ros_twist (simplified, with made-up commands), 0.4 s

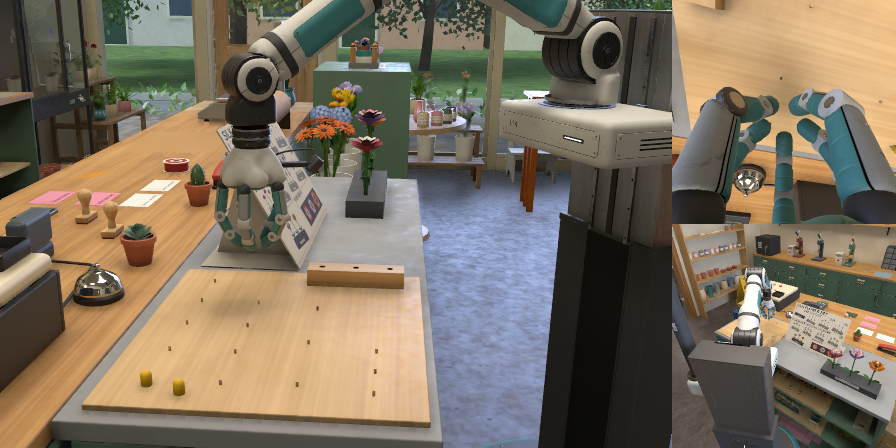R 731 82 127, 0 0 -100, 91 41 -1, 28, tips 0 -22 146, 20 -7 146, 13 17 147, -13 18 147, -21 -7 146. Base. Camera 1008 1176 484, -34 -90 -29, -94 35 1

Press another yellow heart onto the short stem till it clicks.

twist: {linear: {x: 0.116, y: 0.063, z: -0.065}, angular: {x: -0.01, y: 0.00, z: 0.05}}
gripper: {position: 0.028}
thumb: {thumb_x: 0.000, thumb_y: 0.000, thumb_z: 0.000}
index: {index_x: 0.000, index_y: 0.000, index_z: 0.000}
middle: {middle_x: 0.000, middle_y: 0.000, middle_z: 0.000}
ring: {ring_x: 0.000, ring_y: 0.000, ring_z: 0.000}
little: {little_x: 0.000, little_y: 0.000, little_z: 0.000}
cmd_vel: {linear: {x: 0.000, y: 0.000}, angular: {z: 0.000}}
